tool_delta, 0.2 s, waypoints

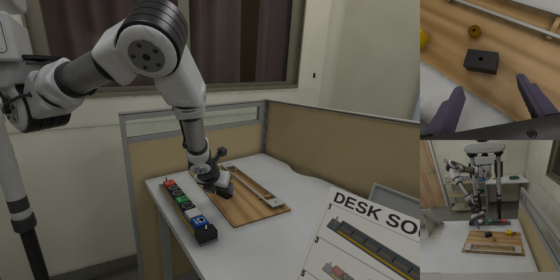R 33 406 729, 29 74 60, 91 -1 -42, 70. Base. Camera 480, 0 29 96, 100 1 0

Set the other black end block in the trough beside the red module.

R540491536480510524500 B500500500
